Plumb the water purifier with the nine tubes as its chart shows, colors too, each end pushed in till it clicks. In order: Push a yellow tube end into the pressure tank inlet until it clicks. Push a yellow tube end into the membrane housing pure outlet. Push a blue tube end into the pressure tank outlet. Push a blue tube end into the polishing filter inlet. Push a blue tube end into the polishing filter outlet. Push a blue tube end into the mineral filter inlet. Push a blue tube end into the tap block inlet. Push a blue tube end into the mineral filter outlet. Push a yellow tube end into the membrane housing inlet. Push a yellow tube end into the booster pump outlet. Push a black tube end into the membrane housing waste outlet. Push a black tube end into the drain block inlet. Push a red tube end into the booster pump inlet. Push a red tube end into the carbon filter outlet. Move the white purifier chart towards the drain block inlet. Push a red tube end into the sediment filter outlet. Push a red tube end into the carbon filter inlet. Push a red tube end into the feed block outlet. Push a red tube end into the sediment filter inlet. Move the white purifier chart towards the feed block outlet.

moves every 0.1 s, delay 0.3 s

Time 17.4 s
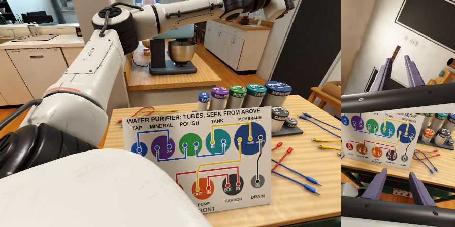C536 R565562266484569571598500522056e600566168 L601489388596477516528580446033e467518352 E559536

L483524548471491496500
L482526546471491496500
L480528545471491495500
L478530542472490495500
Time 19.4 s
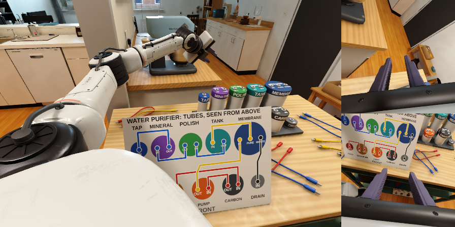C536 R565562266484569571598500522056e600566168 L546564454555548568565424501033e456542355 E559536

L469537494475484492500
L469535491476484492500
L471533488476484491500
L472531486476483491500
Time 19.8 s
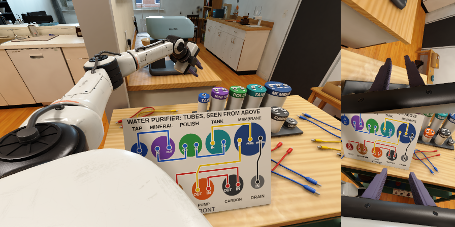C536 R565563266484569571598500522056e600567168 L532583453548565558549425544033e453544355 E559536

L472529485476483491500
L473525484476483491500
L474522483476483491500
L476519482477484490500
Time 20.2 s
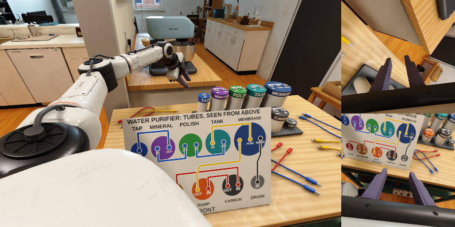C536 R565563266484569571598500522056e600567168 L519597447545578544522443579033e449546354 E559536

L476516482477484489500
L477512482477483489500
L480509484479484490500
L488512490487491494500
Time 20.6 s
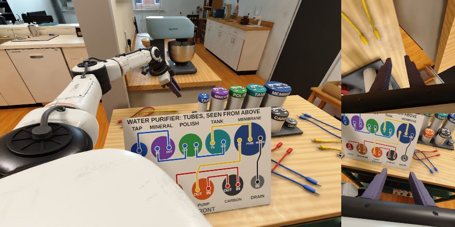C536 R565563266484569571598500522056e600567168 L508606439549583527492474596033e444547353 E559536

L496517496
L501520499499500500500
L500519500
L500511500
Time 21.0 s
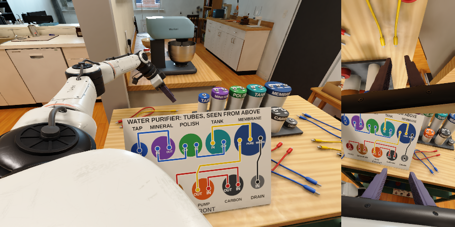C536 R565563266484569571598500522056e600567168 L501612434555582516473500596033e440548352 E559536

hold
hold
L501507501501500496500
L502514501502499492500
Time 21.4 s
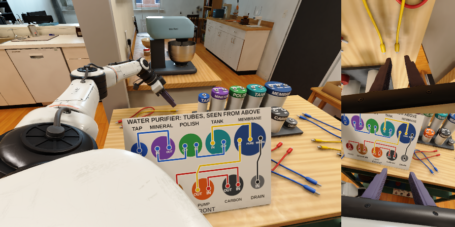C536 R565563266484569571598500522056e600567168 L501618434555582516473500596033e442551352 E559536

L501520501503498492500
L500523501502499494500
L500520500501500497500
L500514500
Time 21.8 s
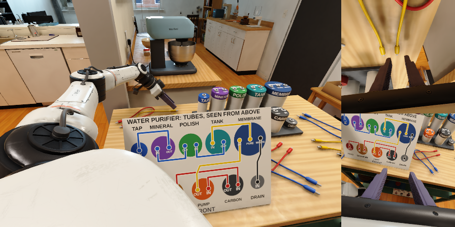C536 R565563266484569571598500522056e600567168 L501622434561577518472500596033e441552352 E559536

L500507500
hold
hold
L500501500500500500467
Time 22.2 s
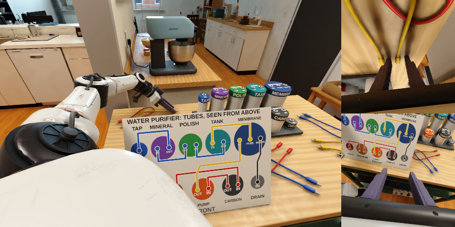C536 R565563266484569571598500522056e600567168 L501630434564574519471500596033e441557351 E559536

hold
hold
hold
hold
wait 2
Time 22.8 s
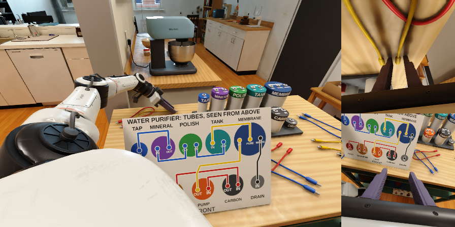C536 R565563266484569571598500522056e600567168 L501630434564574519471500596013e442557351 E559536

hold
L501496500
L500490500
L499478498500502501500
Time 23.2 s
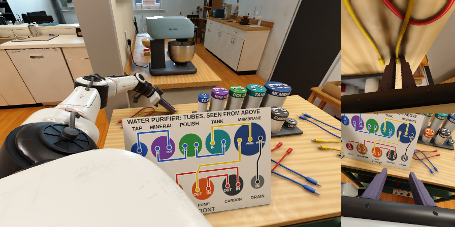C536 R565563266484569571598500522056e600567168 L501630434564574519471500596012e442557351 E559536

L500468494499505503500
L500460489498508506500
L499456484498512508500
L497454482499514510500
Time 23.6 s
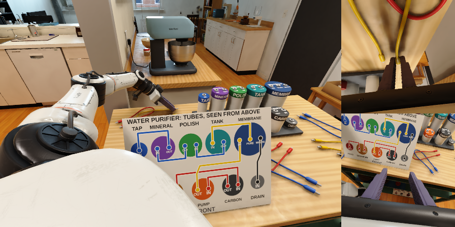C536 R565563266484569571598500522056e600567168 L501623433563575518473500596012e439552351 E559536

L497453481499515510500
L497452481499515511500
L498452481499516511500
L500454480500516511500
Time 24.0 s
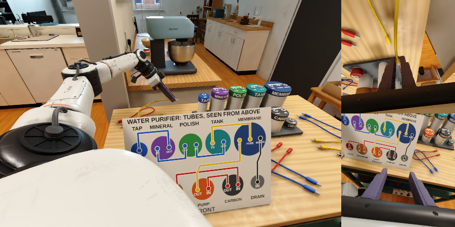C536 R565563266484569571598500522056e600567168 L501606427557582507488499599012e438547351 E559536

L504455478501515511500
L507455476502515511500e520480503
L509457475502516510500e521477503
L509463479502514509500
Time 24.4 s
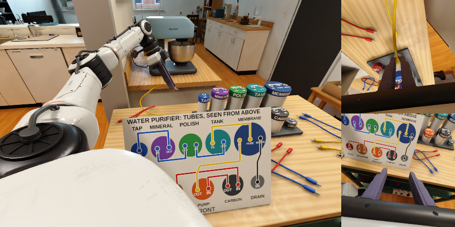C536 R565563266484569571598500522056e600567168 L500585419543590496511499599012e445542354 E559536

L508470483502511507500
L507473484502510506500e512479499
L507472484502510506500e507469495
L507469483503510507500e506464492
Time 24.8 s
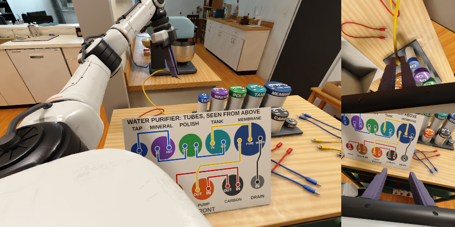C536 R565563266484569571598500522056e600567168 L503566410527596491533499594012e454533355 E559536

L506471485503510506500e507466491
L504477488502508505500e507473491
L502484492502505503500e504481494
L501492496501503502500
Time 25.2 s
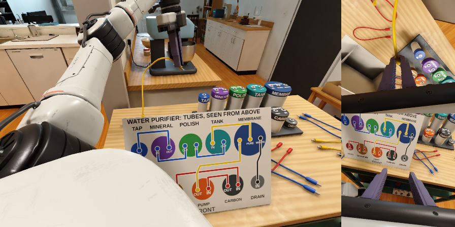C536 R565563266484569571598500522056e600567168 L506553402516598492547500588012e457521353 E559536

hold
hold
hold
hold
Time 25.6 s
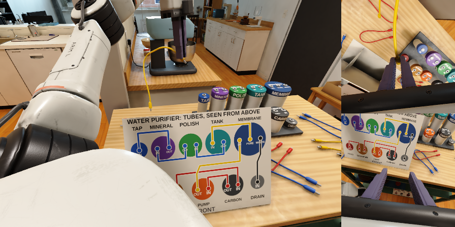C536 R565563266484569571598500522056e600567168 L507546399510599493555500584012e459513350 E559536

hold
hold
hold
hold
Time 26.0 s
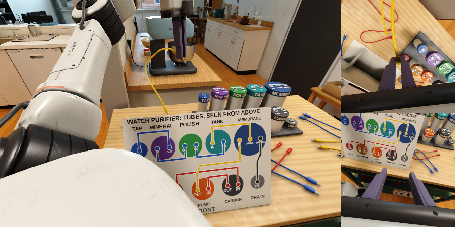C536 R565563266484569571598500522056e600567168 L507546399510599493555500584012e460513350 E559536

hold
hold
hold
hold
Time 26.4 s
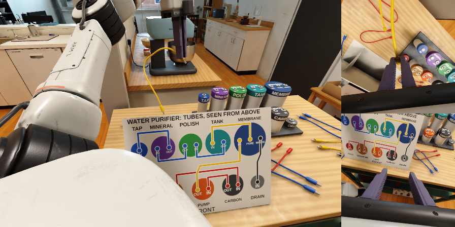C536 R565563266484569571598500522056e600567168 L507546399510599493555500584012e460513350 E559536

hold
hold
hold
hold
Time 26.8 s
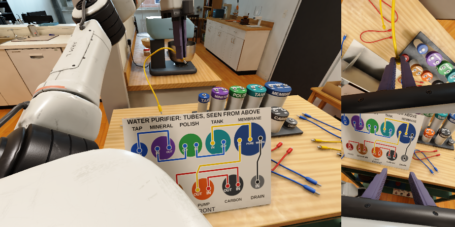C536 R565563266484569571598500522056e600567168 L507546399510599493555500584012e460513350 E559536

hold
hold
hold
hold
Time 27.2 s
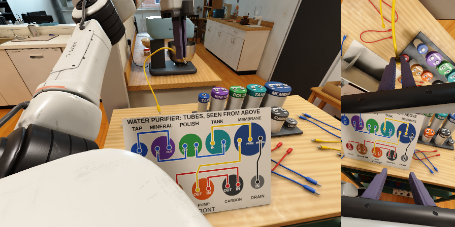C536 R565563266484569571598500522056e600567168 L507546399510599493555500584012e460513350 E559536

hold
hold
hold
hold
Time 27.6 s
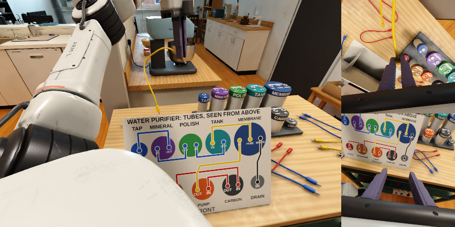C536 R565563266484569571598500522056e600567168 L507546399510599493555500584012e460513350 E559536

hold
hold
hold
hold
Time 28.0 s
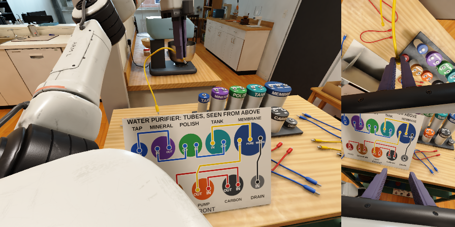C536 R565563266484569571598500522056e600567168 L507546399510599493555500584012e460513350 E559536

hold
hold
hold
hold
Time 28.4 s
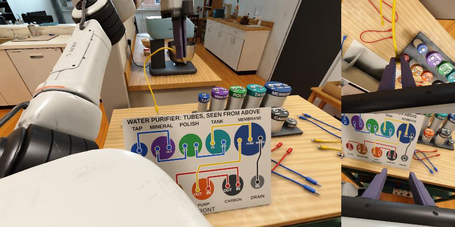C536 R565563266484569571598500522056e600567168 L507546399510599493555500584012e460513350 E559536

hold
hold
hold
hold
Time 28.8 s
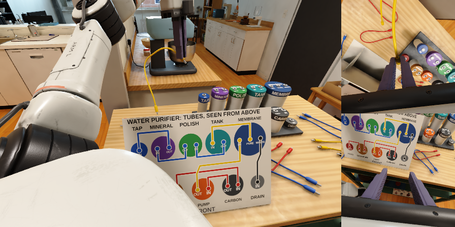C536 R565563266484569571598500522056e600567168 L507546399510599493555500584012e460513350 E559536

hold
hold
hold
hold
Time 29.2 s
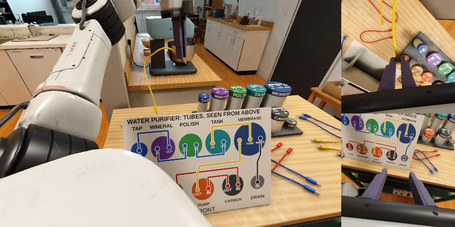C536 R565563266484569571598500522056e600567168 L507546399510599493555500584012e460513350 E559536

hold
hold
R507500496500496500500 L506497496501504501500
R515500491499492500500 L513493492502508502500e509491496
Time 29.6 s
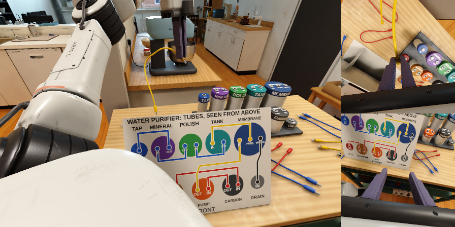C536 R565563266484569571598500522056e600567168 L507546399510599493555500584012e460513350 E559536

R525500484499488500500 L522487485503515503500e517484494
R531499480500484500500 L529483481503520504500e524480489
R527499482500486500500 L533481479504522504500e527480487
R519500488500491500500 L534481478505523504500e527481486
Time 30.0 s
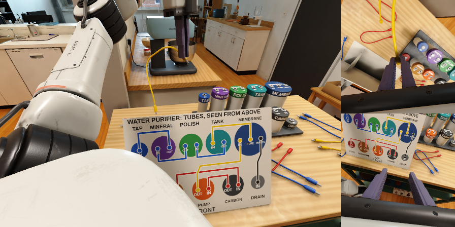C536 R568563264480570569596500528056e600567165 L510545397508599494560500580012e462511349 E559536

R509500494500496499500 L533481478506524503500e526483486
R502500498500499499500 L533481478506524502500e524485485
L531483474505523502500e518487487
L528484470506523502500e511488489
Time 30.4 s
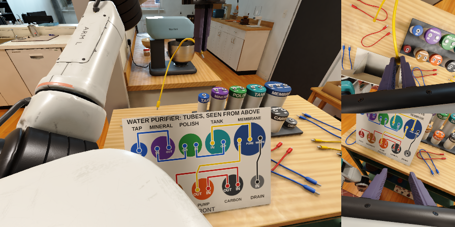C536 R580563257466569564589501546056e598568160 L524537388500600499583500556012e473502344 E559536

L525485467506524501500e504489490
L523486464506524500500e501489491
L522487463506523500500e501490492
L523487463506523500500e503490491
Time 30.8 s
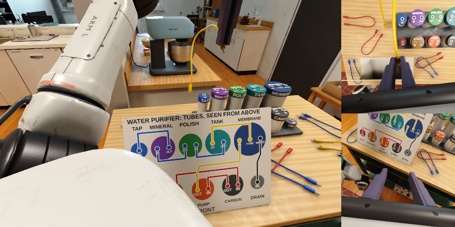C536 R580563256466570563588500547056e598568160 L538529377498600508597500523012e481496338 E559536

L524487463505523499500e504490490
L524487462505524498500e505491489
L524487462506524497500e505491490
L525487462506523497500e506492490
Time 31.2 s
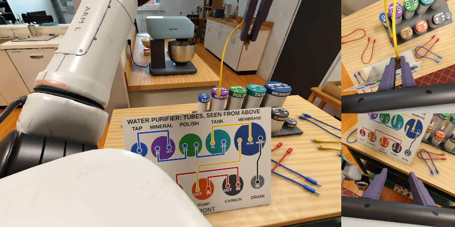C536 R580563256466570563588500547056e598568160 L550522359503598519598500482012e483490333 E559536

L525486462505523497500e507492489
L525487462504524496500e507493489
L524488462504524495500
L521490462504523495500
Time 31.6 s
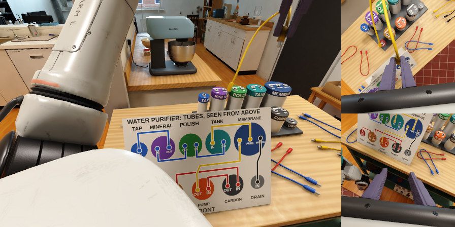C536 R580563256466570563588500547056e598568160 L560517344513596525588500452012e484488329 E559536

L514499462504523495500
L505510464503524495500
L495520466502524494500e479510520
L489527467501524494500e475513523
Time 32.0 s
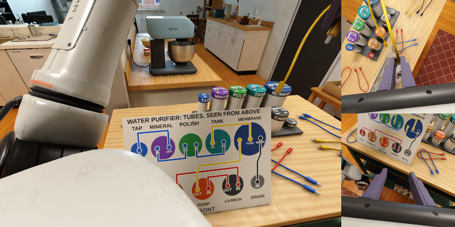C536 R580563256467570563588500547056e598568160 L570511327528593524565500424012e487485325 E559536

L486530466501524494500
L486530465501523494500
L486530465500523495500
L486530465499524495500
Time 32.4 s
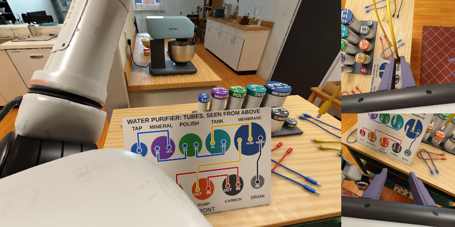C536 R580562256466570564588500547056e598568160 L570519311544589516533500406012e479489333 E559536

L486530465499524494500
L485530465499524494500e488522515
L485529465498523495500e490521513
L486527467497522495500e493521511
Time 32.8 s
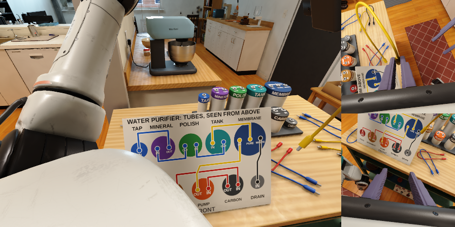C536 R580563256466570564588500547056e598568160 L564533295554584499497501400012e472498342 E559536

L489520475498517496500
L492513484498511498500
L496507492499506499500
hold
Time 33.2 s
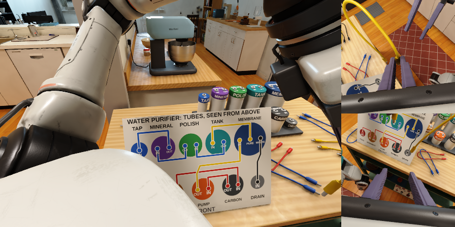C536 R580563256466570564588500547056e598568160 L557547279557578475460501408012e467509348 E559536

L501500500
hold
L500500500
B499500496
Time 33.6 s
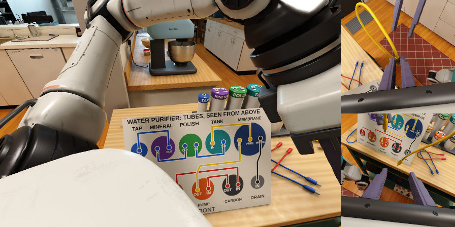C536 R580563256466570564588500547056e598568160 L555549275557577470453501412012e466511349 E559536

B496500485
B492500469
B489500454
R500500498 L500499498 B486501443
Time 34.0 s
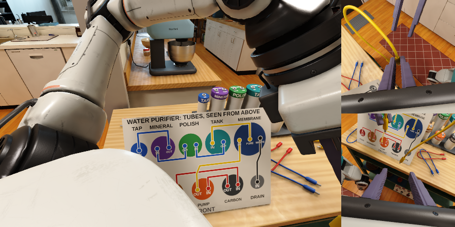C536 R580563256466570563588500547056e598568160 L556549275557577470453500412012e467511349 E559536

B484501436
B483501433
L500500500 B483501433
R500500500 B485501438
